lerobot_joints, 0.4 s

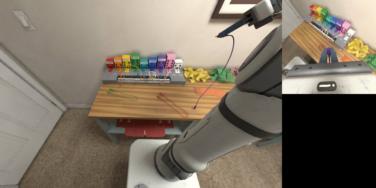R joints 44 2 78 39 97 98, 453 -185 446, 45 44 -78, 69 -72 -1, 10. Torso joints 350. Base. Camera 1 151 578, 65 1 -76, 2 -100 0
{"j1.pos": 44.0, "j2.pos": 1.8, "j3.pos": 78.4, "j4.pos": 39.3, "j5.pos": 96.8, "j6.pos": 98.2, "grip.pos": 10, "t1.pos": 350.2, "forward.pos": 0.0, "left.pos": 0.0, "turn_left.pos": 0.0}

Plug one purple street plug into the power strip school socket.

{"j1.pos": 27.3, "j2.pos": 8.9, "j3.pos": 76.3, "j4.pos": 18.6, "j5.pos": 94.5, "j6.pos": 89.4, "grip.pos": 0, "t1.pos": 350.1, "forward.pos": -0.1, "left.pos": 0.0, "turn_left.pos": 0.0}
